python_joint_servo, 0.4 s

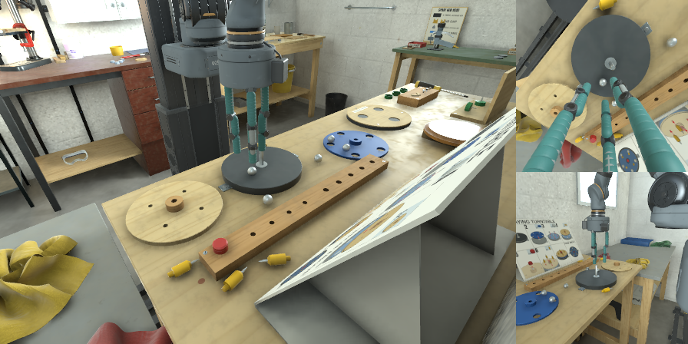R joints 25 -7 30 121 -9 34 -27, 503 -166 944, -1 0 -100, 0 100 0, 46. Torso joints 817. Base. Camera 911 -472 1213, -66 52 -54, 63 77 -3
arm.servo_j([0.443, -0.126, 0.522, 2.109, -0.160, 0.599, -0.463])
arm.gripper.move(0.046)
torso.move(0.817)
base.move(0.000, 0.000, 0.000)

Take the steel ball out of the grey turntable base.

arm.servo_j([0.440, -0.128, 0.532, 2.121, -0.146, 0.568, -0.459])
